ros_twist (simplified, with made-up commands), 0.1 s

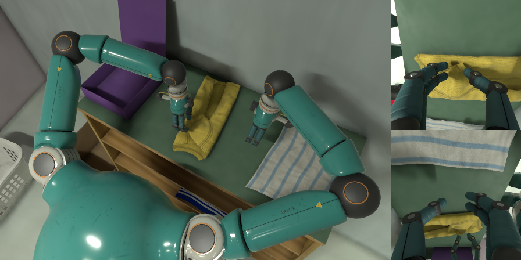R 468 -220 951, -2 13 -99, -100 2 2, 35, tips 0 -27 145, 12 26 147, -12 26 147. L 447 21 899, 1 -7 -100, 100 7 0, 28, tips 0 23 146, 12 -22 146, -12 -22 147. Base. Camera -59 -319 1758, 47 29 -83, 44 -90 -6

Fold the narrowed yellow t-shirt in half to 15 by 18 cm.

right_twist: {linear: {x: -0.048, y: 0.077, z: -0.003}, angular: {x: 0.00, y: 0.00, z: 0.08}}
right_gripper: {position: 0.036}
right_thumb: {thumb_x: 0.000, thumb_y: 0.000, thumb_z: 0.000}
right_index: {index_x: 0.000, index_y: 0.000, index_z: 0.000}
right_middle: {middle_x: 0.000, middle_y: 0.000, middle_z: 0.000}
left_twist: {linear: {x: -0.023, y: 0.013, z: 0.029}, angular: {x: -0.09, y: -0.08, z: 0.00}}
left_gripper: {position: 0.030}
left_thumb: {thumb_x: 0.000, thumb_y: 0.000, thumb_z: 0.000}
left_index: {index_x: 0.000, index_y: 0.000, index_z: 0.000}
left_middle: {middle_x: 0.000, middle_y: 0.000, middle_z: 0.000}
cmd_vel: {linear: {x: 0.000, y: 0.000}, angular: {z: 0.00}}
